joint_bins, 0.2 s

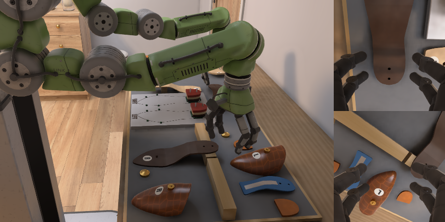R joints 0 -15 89 34 127 138 1, 513 -198 125, 0 0 -100, -58 81 0, 69, tips 19 -43 147, 18 43 147, -18 43 147, -18 -43 146. L joints 20 27 40 28 50 -121 24, 604 343 53, 0 -16 -99, -100 -1 0, 70, tips 18 43 146, 18 -43 146, -18 -43 146, -18 43 146. Torso joints 705. Base. Camera 300 -845 565, 7 87 -48, 100 -7 1

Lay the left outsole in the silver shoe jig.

128 128 128 128 128 128 128 140 128 128 128 128 128 128 128 128 128 128 128 128 128 129 128 127 128 128 129 143 128 128 128 128 128 128 128 128 128 128 128 128 128 128 128 128
